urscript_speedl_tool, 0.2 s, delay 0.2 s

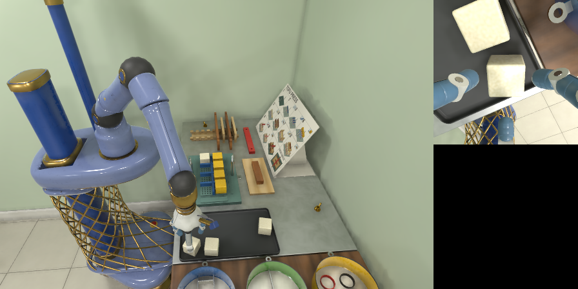R -103 741 482, 0 100 1, -82 0 -58, 61, tips 0 -39 147, 33 19 147, -33 19 147. Base. Camera 817, -1 60 80, 100 2 0

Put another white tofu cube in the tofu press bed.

speedl(in_tool([0.001, 0.000, 0.059, 0.00, 0.00, 0.00]), a=5)
rq_move(146)
set_thumb([0.000, 0.000, 0.000])
set_index([0.000, 0.000, 0.000])
set_middle([0.000, 0.000, 0.000])
set_base([0.000, 0.000, 0.00])
